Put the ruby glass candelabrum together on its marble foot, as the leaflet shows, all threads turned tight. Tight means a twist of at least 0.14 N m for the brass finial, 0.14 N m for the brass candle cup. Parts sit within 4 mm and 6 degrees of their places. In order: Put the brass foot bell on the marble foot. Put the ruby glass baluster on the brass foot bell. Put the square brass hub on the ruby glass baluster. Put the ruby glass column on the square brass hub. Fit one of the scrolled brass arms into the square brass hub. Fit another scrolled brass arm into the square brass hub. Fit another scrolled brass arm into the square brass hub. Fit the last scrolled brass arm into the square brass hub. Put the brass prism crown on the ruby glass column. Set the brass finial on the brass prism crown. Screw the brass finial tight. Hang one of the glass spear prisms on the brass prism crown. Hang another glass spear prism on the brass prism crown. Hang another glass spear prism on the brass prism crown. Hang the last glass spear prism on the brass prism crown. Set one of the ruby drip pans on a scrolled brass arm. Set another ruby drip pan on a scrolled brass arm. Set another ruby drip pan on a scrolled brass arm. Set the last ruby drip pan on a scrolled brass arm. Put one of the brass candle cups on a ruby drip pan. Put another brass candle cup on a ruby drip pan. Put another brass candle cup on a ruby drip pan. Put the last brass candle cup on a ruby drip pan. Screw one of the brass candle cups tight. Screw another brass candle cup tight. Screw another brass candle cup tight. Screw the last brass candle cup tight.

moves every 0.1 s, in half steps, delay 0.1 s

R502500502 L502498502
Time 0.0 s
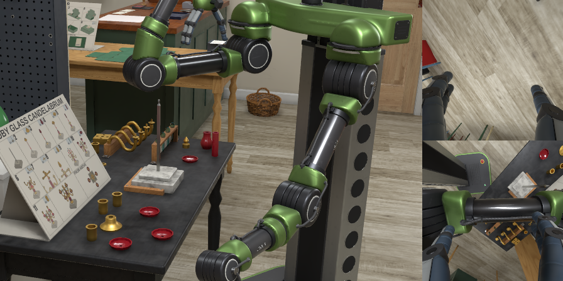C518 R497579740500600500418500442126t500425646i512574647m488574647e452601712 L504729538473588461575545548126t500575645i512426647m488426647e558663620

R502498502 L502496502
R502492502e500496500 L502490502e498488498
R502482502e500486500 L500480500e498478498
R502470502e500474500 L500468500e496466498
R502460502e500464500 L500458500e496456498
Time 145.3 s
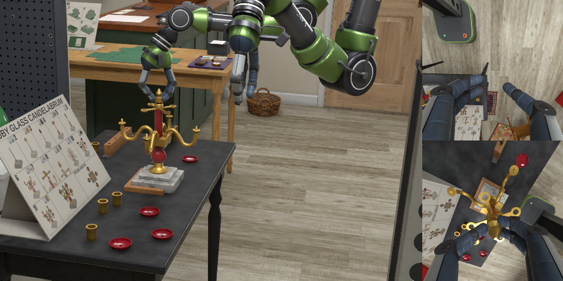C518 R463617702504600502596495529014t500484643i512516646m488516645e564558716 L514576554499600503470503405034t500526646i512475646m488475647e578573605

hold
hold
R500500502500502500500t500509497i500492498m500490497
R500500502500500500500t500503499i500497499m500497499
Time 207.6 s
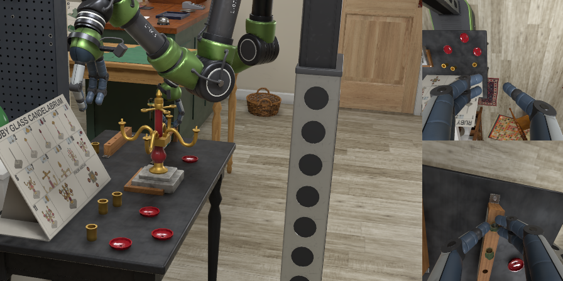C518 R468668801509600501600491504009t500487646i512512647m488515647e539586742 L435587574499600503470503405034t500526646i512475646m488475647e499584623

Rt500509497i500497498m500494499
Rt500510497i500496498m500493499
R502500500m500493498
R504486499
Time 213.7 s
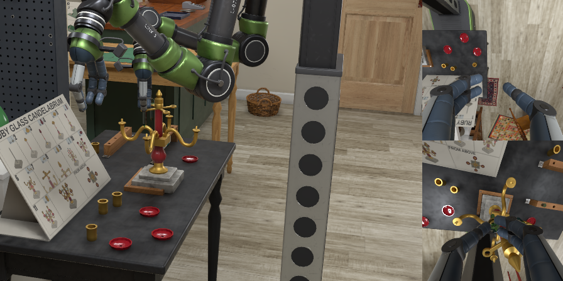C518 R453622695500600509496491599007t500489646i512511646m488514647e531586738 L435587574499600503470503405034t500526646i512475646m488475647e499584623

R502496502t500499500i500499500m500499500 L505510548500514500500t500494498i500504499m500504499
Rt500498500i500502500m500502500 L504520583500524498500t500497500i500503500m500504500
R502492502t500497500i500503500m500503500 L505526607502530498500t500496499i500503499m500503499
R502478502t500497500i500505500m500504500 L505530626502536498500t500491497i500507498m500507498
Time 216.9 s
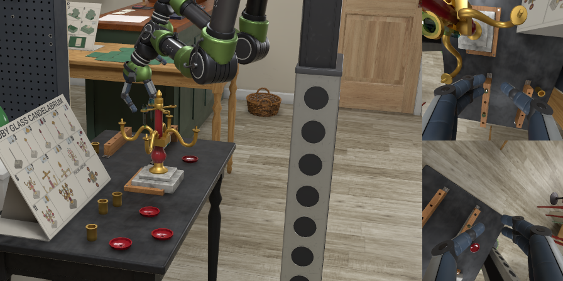C518 R466608801527590535583460540027t500478645i512522647m488522647e532586746 L449638738509600497404510525025t500522646i512480646m488479646e502582659

L549578602504530501500
L545582590502530502500
L539582575502528502500
L527576549500520502500
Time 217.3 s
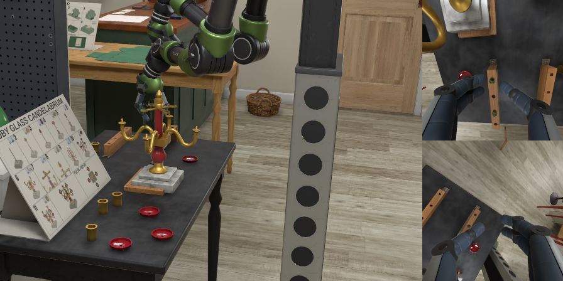C518 R466608801527590535583460540027t500478645i512522647m488522647e532586746 L457652754508600496410509542025t500522646i512480646m488479646e500577670

L516562527502512500500
L506538509
L500518502502502500500
hold
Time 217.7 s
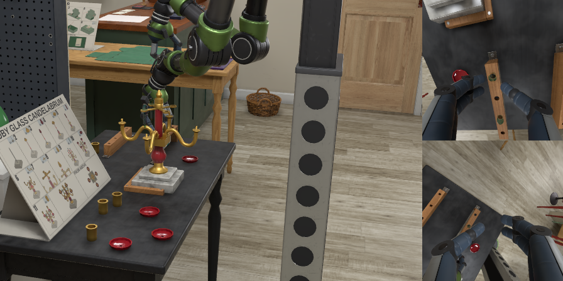C518 R466608801527590535583460540027t500478645i512522647m488522647e532586746 L459660758508600495412510546025t500522646i512480646m488479646e499575675

hold
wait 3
R501498496 L499498496
hold
L499500494
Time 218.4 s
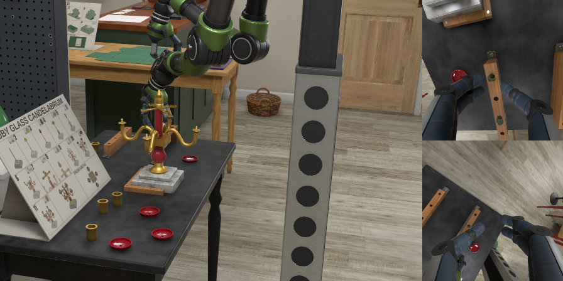C518 R466608801527590535583460540027t500478645i512522647m488522647e532586746 L459660758508600496412509546025t500522646i512480646m488479646e499575675

R501498496
hold
L502498498
hold
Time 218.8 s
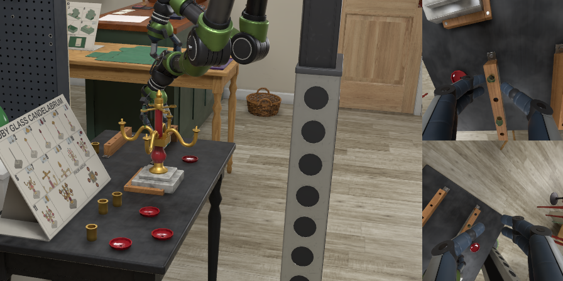C518 R466608801527590535583460540027t500478645i512522647m488522647e532586746 L458660757508600496412509546025t500522646i512480646m488479646e499575675

L502500498
L503514497
L505530495
L505540497
L505540497
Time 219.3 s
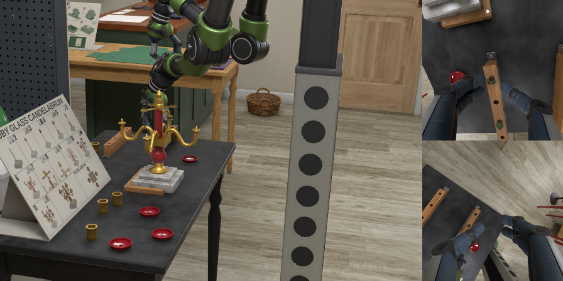C518 R466608801527590535583460540027t500478645i512522647m488522647e532586746 L459664757508600496412509546025t500522646i512480646m488479646e499574677

L503526497
L502512498
hold
hold
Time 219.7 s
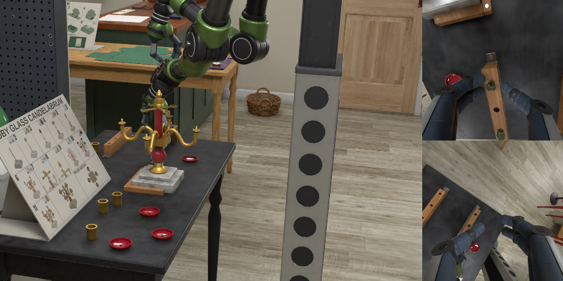C518 R466608801527590535583460540027t500478645i512522647m488522647e532586746 L459668757508600496412509546025t500522646i512480646m488479646e498573678

hold
Lt500494500i500504500m500505500
hold
Li500504500m500505500
Lt500494500i500504500m500505500
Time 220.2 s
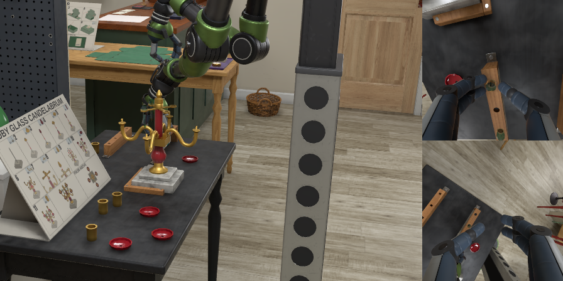C518 R466608801527590535583460540027t500478645i512522647m488522647e532586746 L459668757508600496412509546017t500517646i512483646m488483647e498573678

Lt500494500i500504500m500505500
Lt500494500i500504500m500501500
Lt500494499i500505500m500500499
Lt500497498i500501499m500502499
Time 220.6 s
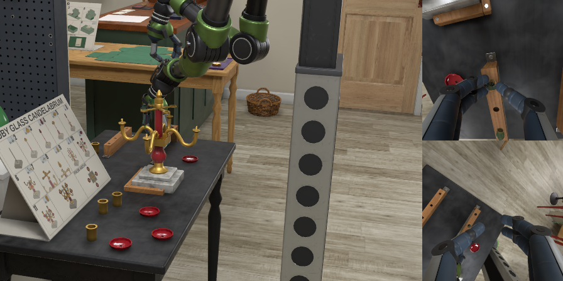C518 R466608801527590535583460540027t500478645i512522647m488522647e532586746 L459668757508600496412509546010t500513646i512486647m488485647e498573678

Lt500494497i500503498m500505498
Lt500493497i500505498m500507499
R503508493498504502500 Lm500505498
R503528487495508505500 L503500497500498500500m500504499
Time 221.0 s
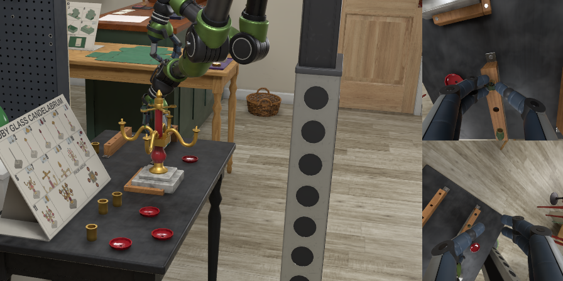C518 R466608801527590535583460539027t500478645i512522647m488522647e532586746 L459668757508600496412509546008t500512645i512487646m488488646e498573678

R501558477492516510500 Lm500503499
R501588467487524515500 L503500497500500500500
R501612459482530518500
R501624457480534521500 L503500497500500500500
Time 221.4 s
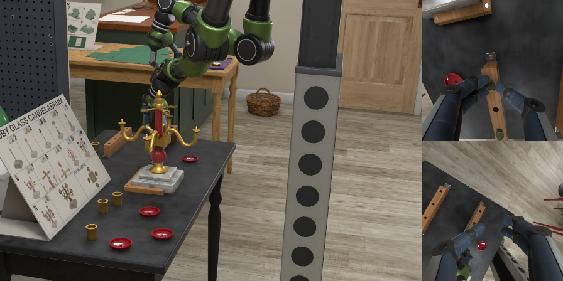C518 R466621796524594526589468532027t500478645i512522647m488522647e538586742 L459668757508600496412509546008t500512645i512487646m488487646e498573679

R501630457478534521500
R501632459479536523500 L503500497500500500500
R502630463479536523500
R503622467480534521500 L501500496500500500500
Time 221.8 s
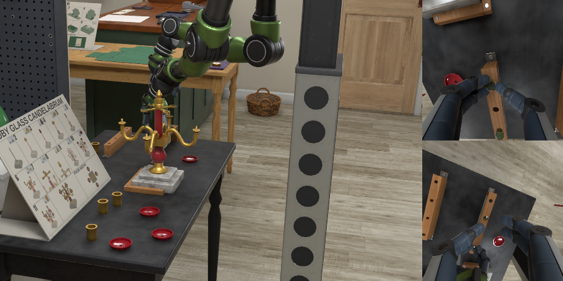C518 R465643789516598509597482516027t500478645i512522647m488522647e544586738 L459668757508600496412509546008t500513645i512487646m488487646e498573679

R505606474485528518500
R502584483490518512500
R502558491 L503492497500502500500
L503476497
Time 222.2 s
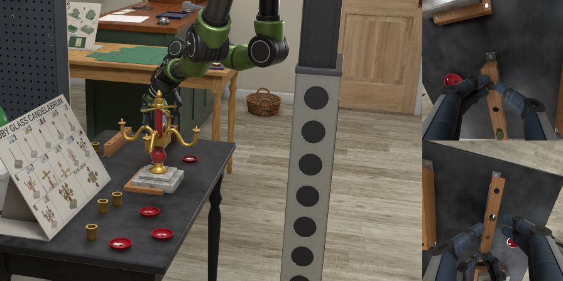C518 R465659786509600500599491504027t500478645i512522647m488522647e546586736 L459668757508600496412509546008t500513646i512487646m488487646e498573678

R502510498 L503460497
L502448498
L502446498
L500446498
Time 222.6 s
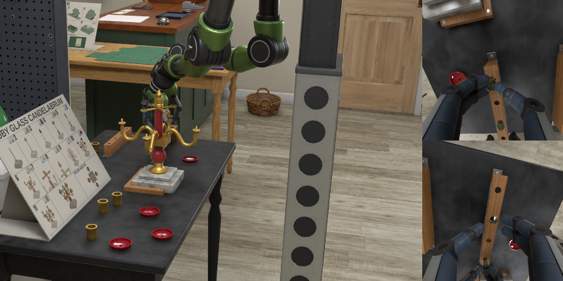C518 R465660786509600500600491504027t500478645i512522647m488522647e546586736 L459661757508600496412509547008t500512645i512486647m488487646e500575674

L500446500
L500446498
L503440493500498500500
L504430483500492500500
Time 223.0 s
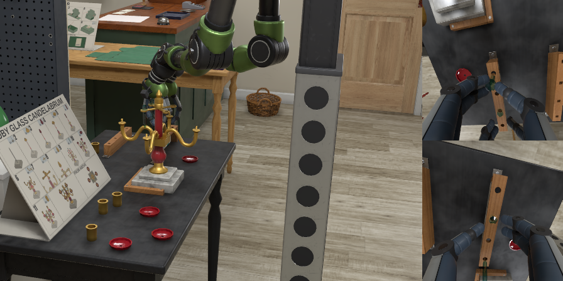C518 R465660786509600500600491504027t500478645i512522647m488522647e546586736 L459652757508600496412509546008t500512645i512486647m488487646e501577672

L509416467500486500500
L513400448500482500500
L518388433500478500500
L521384421500478500500
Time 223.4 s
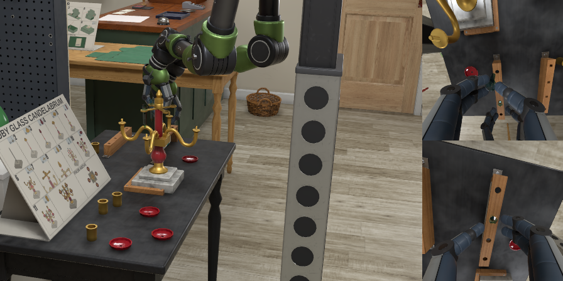C518 R465660786509600500600491504027t500478645i512522647m488522647e546586736 L460637750508600498408508538008t500512645i512486647m488487646e504580664

L524388413500476500500
L524392406500476498500
L527398400498474498500
L528406395497474497500
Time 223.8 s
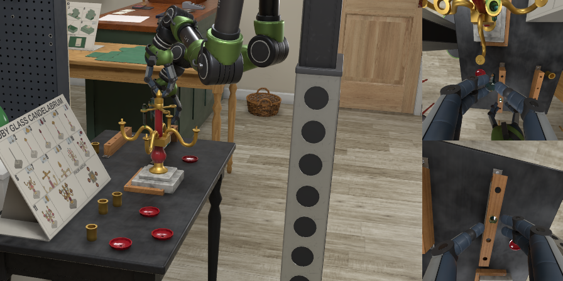C518 R465660786509600500600491504027t500478645i512522647m488522647e546586736 L464619736508600500404508525008t500512645i512486647m488487646e507584654

L531414389495476495500
L531424382495476495500
L529434375494476493500
L524446370495476495500
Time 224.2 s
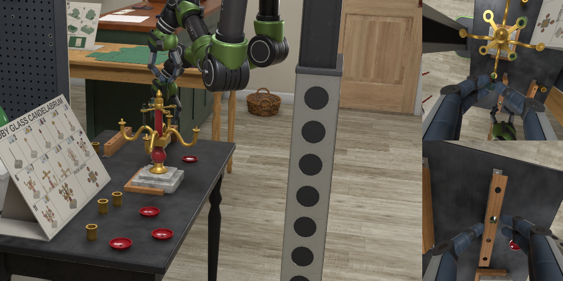C518 R465660786509600500600491504027t500478645i512522647m488522647e546586736 L469605717511599499401511512008t500512645i512486647m488487646e511586644

L514464368495478497500
L502484370497478503500
L495506393499482504500
L492526426501488504500
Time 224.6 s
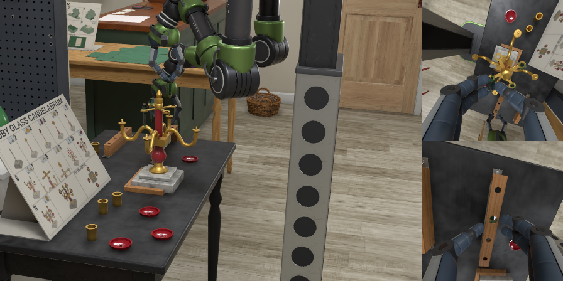C518 R465660786509600500600491504027t500478645i512522647m488522647e546586736 L470601697511599500401511499008t500512645i512486647m488487646e517586631

L495530460501494504500
L498522484
Lt500495498i500505498m500504499
hold
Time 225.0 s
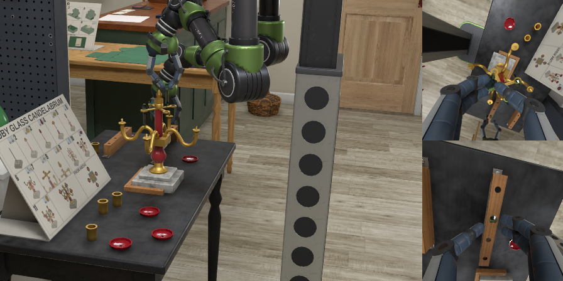C518 R465660786509600500600491504027t500478645i512522647m488522647e546586736 L469605692509600500400509496008t500512645i512486647m488487646e520586625

hold
L502500498
hold
L502506498
L500510498500500498500
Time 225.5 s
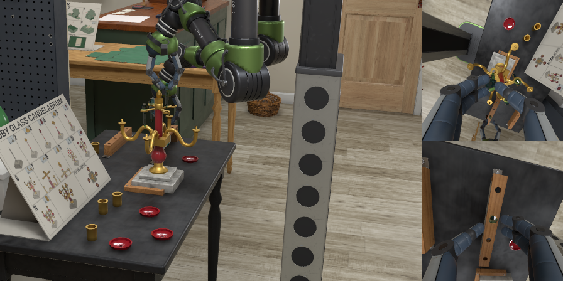C518 R465660786509600500600491504027t500478645i512522647m488522647e546586736 L469605692509600500400509496008t500512646i512487646m488487647e520586625

L500512500
L502508500
L502508500
L502510498
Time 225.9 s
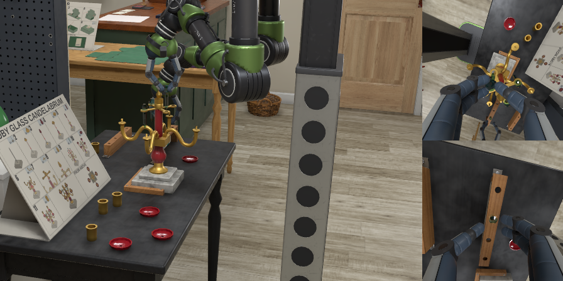C518 R465660786509600500600491504027t500478645i512522647m488522647e546586736 L469607692510599500401510496008t500512646i512487646m488487647e521586625

L502516498
L502524498
L504536499
L503544497
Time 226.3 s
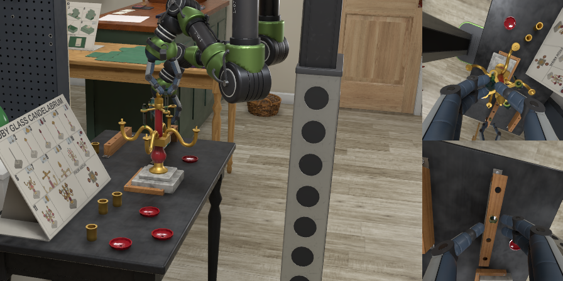C518 R465660786509600500600491504027t500478645i512522647m488522647e546586736 L469610692510599500401510496008t500512646i512487646m488487647e521586623

L504548499
L502548498
L502544500
L502536498
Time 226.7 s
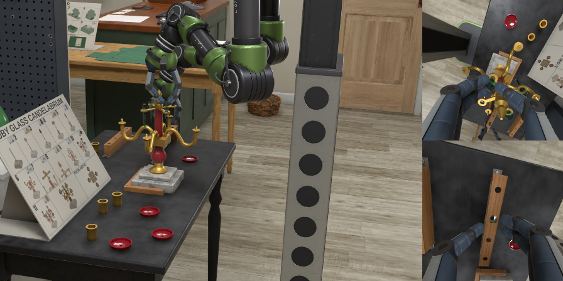C518 R465660786509600500600491504027t500478645i512522647m488522647e546586736 L469618692510599500401510496008t500512646i512487646m488487647e523585621

L502522498
hold
L502502500
L502500500
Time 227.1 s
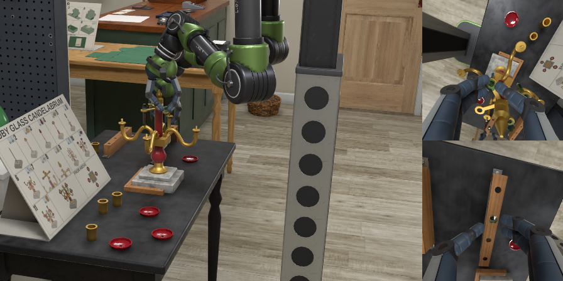C518 R465660786509600500600491504027t500478645i512522647m488522647e546586736 L469622692510599500401510496008t500512646i512487646m488487647e523585620

hold
hold
R502516500
R502534500
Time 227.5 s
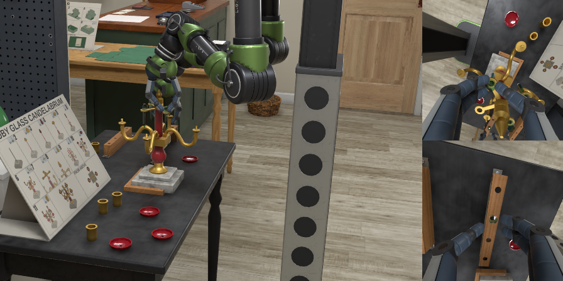C518 R465660786509600500600491504027t500478645i512522647m488522647e546586736 L469622692510599500401510496008t500512646i512487646m488487647e523585620

R502546500500502500500
R502542500 Lm500505498
R502528498
hold
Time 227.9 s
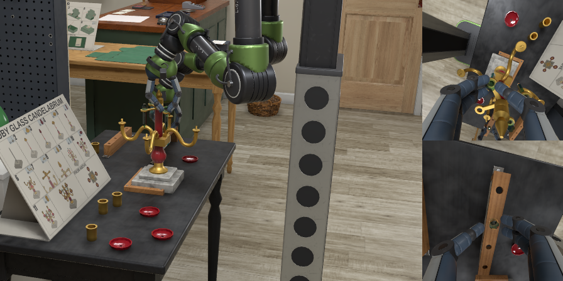C518 R465667786509600500600491503027t500478645i512522647m488522647e545586737 L469622692510599500401510496008t500512646i512487646m488487646e523585620

hold
hold
Rt500504500i500496500m500495499 Lt500496499i500504499m500503499
Ri500495500m500494499 Lt500499500i500501500m500501500
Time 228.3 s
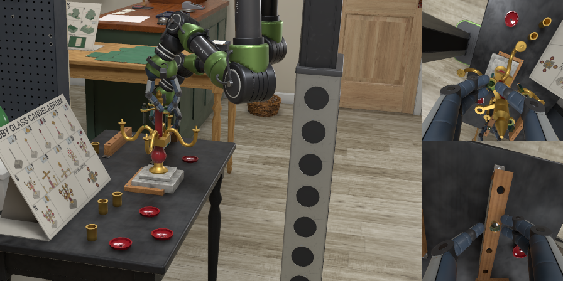C518 R465668786509600500600491503026t500478645i512521646m488521647e545586737 L469622692510599500401510496008t500512646i512487646m488488646e523585620

Rt500505500m500494500 Lt500501500i500499500m500499500
Rt500505500i500495500m500495500 Lt500502500i500498500m500498500
Rt500505500i500495500m500496500 Lt500503500i500497500m500496500
Rt500505500i500495500m500499500 Lt500504500i500495500m500495500
